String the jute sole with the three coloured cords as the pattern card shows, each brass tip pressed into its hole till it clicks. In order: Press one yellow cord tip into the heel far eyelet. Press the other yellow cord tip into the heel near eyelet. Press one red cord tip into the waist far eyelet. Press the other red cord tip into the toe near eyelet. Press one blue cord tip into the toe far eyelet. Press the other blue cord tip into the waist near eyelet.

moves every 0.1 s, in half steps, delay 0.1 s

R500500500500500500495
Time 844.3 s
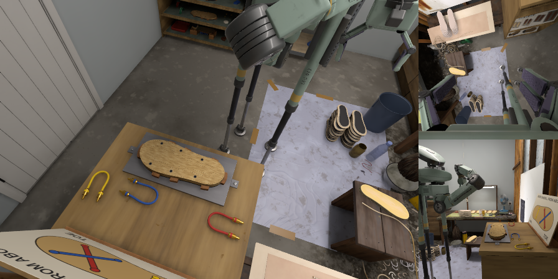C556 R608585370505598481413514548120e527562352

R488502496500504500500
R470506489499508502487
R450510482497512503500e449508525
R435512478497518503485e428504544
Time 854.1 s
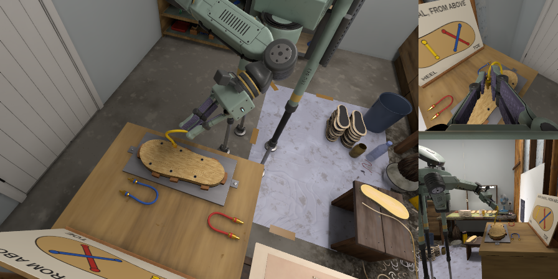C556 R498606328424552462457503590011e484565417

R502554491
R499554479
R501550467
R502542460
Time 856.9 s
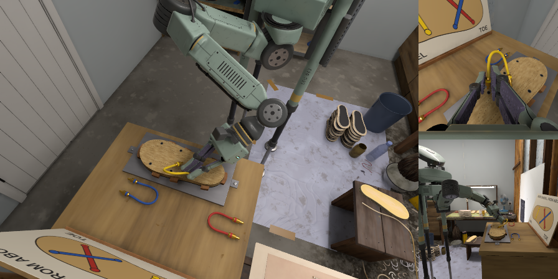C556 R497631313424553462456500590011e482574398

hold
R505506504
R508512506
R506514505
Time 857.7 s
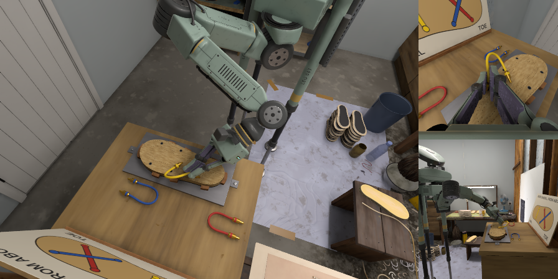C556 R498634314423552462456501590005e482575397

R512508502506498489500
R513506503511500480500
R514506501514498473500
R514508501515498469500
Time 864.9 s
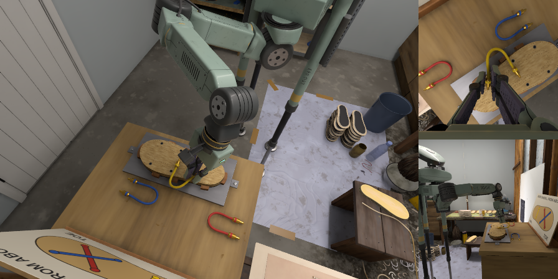C556 R499632311463591483442492581011e480578402

R495486503469512542500e509476502
R497486507470510540500e502498494
R497488507472508534500e499512489
R495498506476508529500e501506486
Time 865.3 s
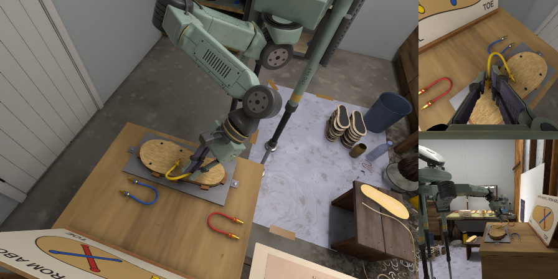C556 R498629312436570468451495587011e480577401

R496504505480506525500
R499512504486504517500
R500516503491502511500
R500510500
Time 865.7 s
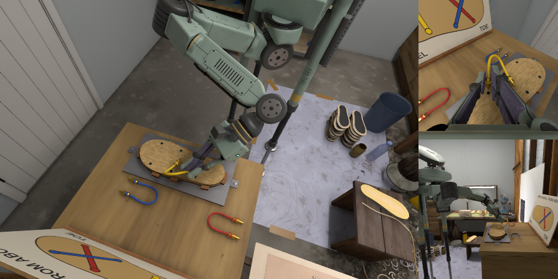C556 R497630313424553462455500589011e481577398

hold
hold
R503506503
R505512504
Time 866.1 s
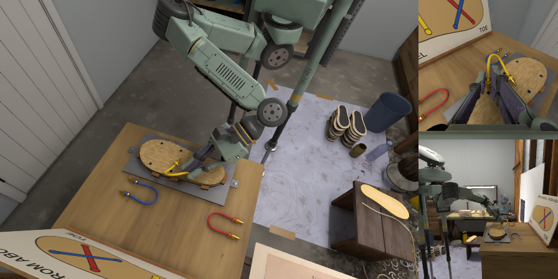C556 R497631313424553462455500589011e481577398

R505514504
R502512501
R502510501
R500508500
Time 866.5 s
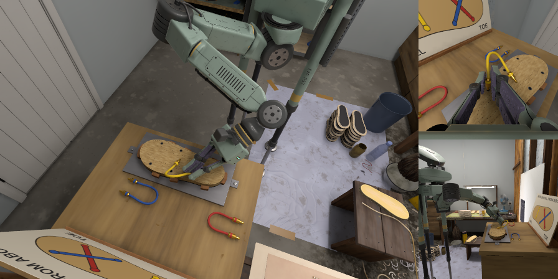C556 R498634314424553462455500589011e481578397

R500508500
hold
hold
hold
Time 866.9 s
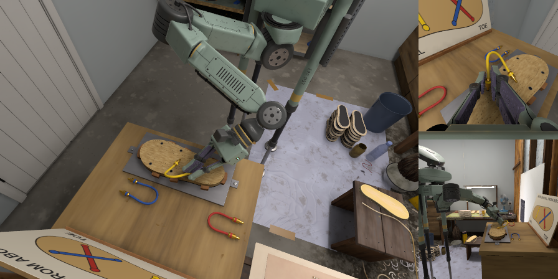C556 R498634314424552462455500589011e481579397

R504504501502500494500
R509504502506500489500
R510502503510500482500
R512502504512500476500
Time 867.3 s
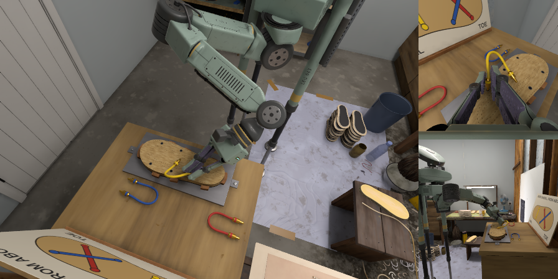C556 R498634314426556464456500590011e480579398

R510502503508498481500
hold
hold
hold
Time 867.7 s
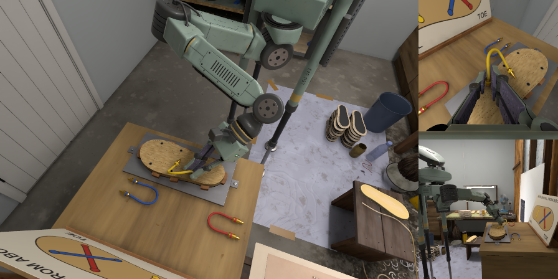C556 R499633314431564466456500590011e479580400

hold
R504504501507500485500
R504504501514500473500
R503506500516500467500
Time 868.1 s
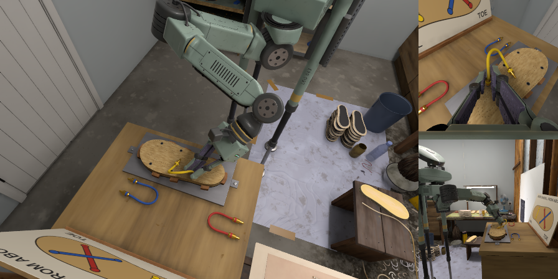C556 R499633314437572469456500590011e479581401

R501506498514500470500
R501510498508498481500
R503514500
R503516500
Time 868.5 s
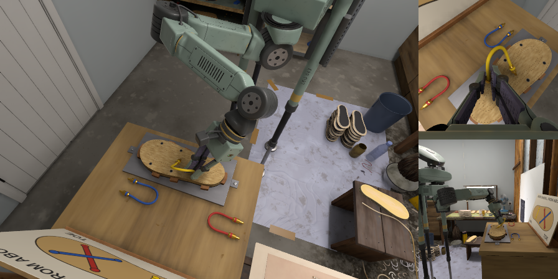C556 R499634314448581474455500590011e477584403

R501520498
R500522500
R500522500
R498520499
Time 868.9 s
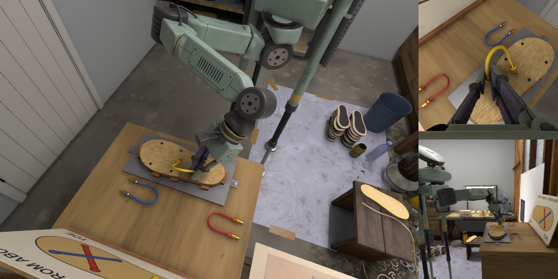C556 R499636314448581474455500589011e477585403

hold
R498518499
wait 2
R498508499
R498502499503500497513
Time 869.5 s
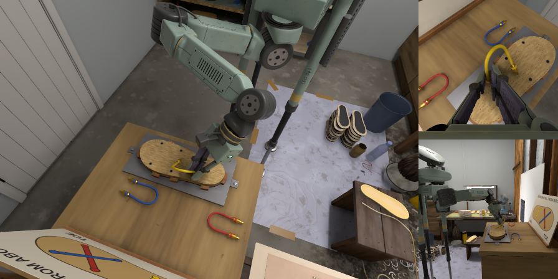C556 R499636314448581474455500589011e477585403

R498500499
hold
hold
hold
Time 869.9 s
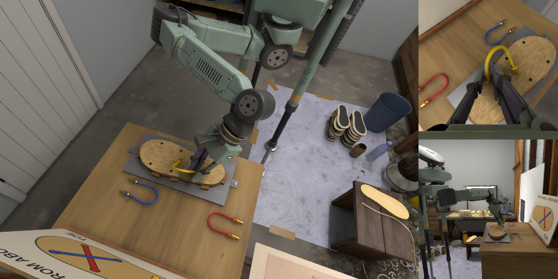C556 R499636314449582474455500589024e477585403

hold
R502496501
R509480505500500497500
R514464509501498496500
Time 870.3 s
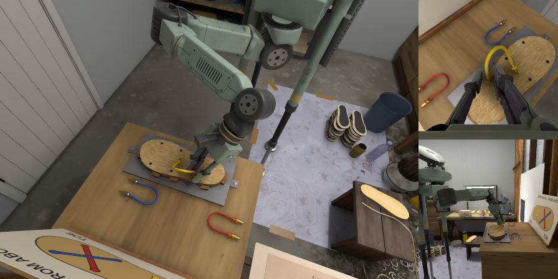C556 R500634315449582474455500589024e477584403

R511448512506484492500
R502442510514466489500
R487444513519452487500
R472454516520446485500
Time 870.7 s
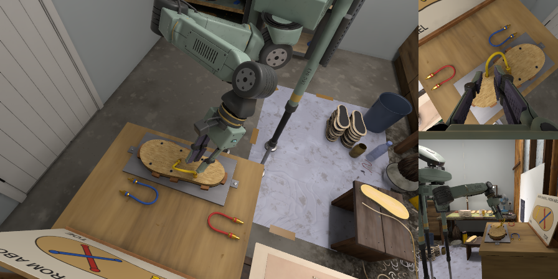C556 R500622317462588472436497577024e477582410

R461472520519442487500
R454492522513444490500
R455510523508452491500
R460522521506460492500
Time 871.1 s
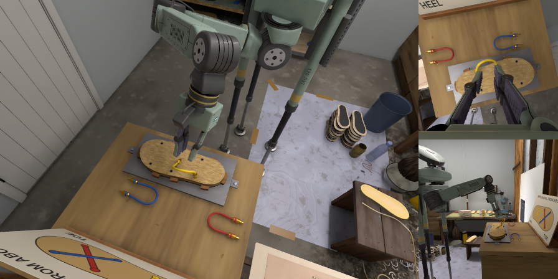C556 R490620323484594470409498542024e474590421

R471530513502474494500
R484530507501488496500
R493518505
R499508502
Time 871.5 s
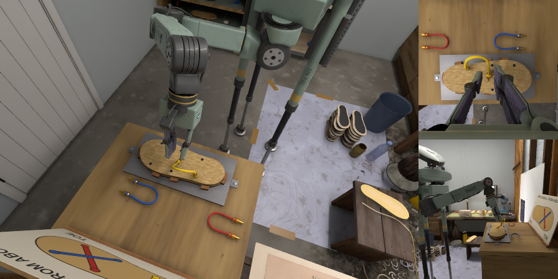C556 R487624324489595469406500534024e473596426

hold
hold
R498512496501500498500
R498526493501498498500
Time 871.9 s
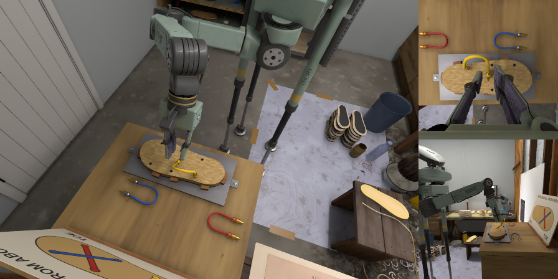C556 R487626323489595470406500534024e473597425

R498532490
R498532493500498500500
R498528496
R498522499
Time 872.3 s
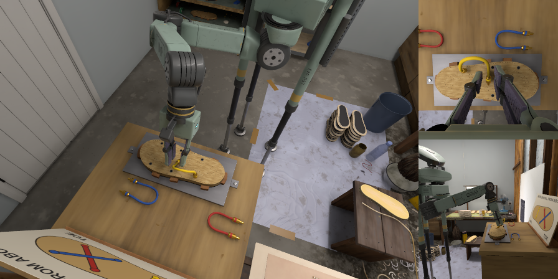C556 R486633322490595470405500532024e472600425

R500518500
R500512500500500500476
hold
hold
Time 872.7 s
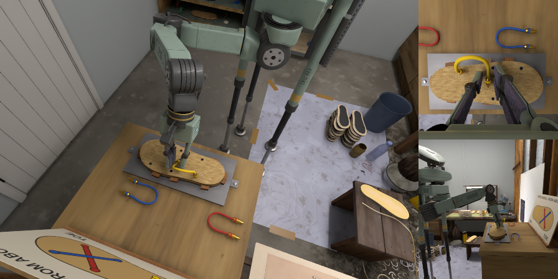C556 R486635322490595470405500532014e472601425

hold
hold
hold
hold
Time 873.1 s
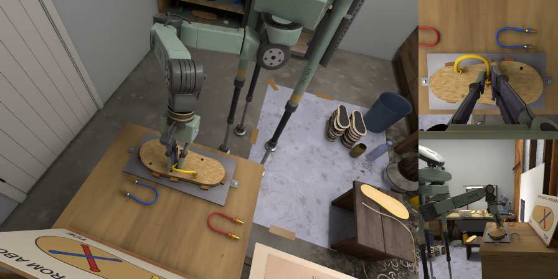C556 R486635322490595470405500532011e472601425

hold
R501498498
R506484499496496499500
R512470502490492500500e500508513
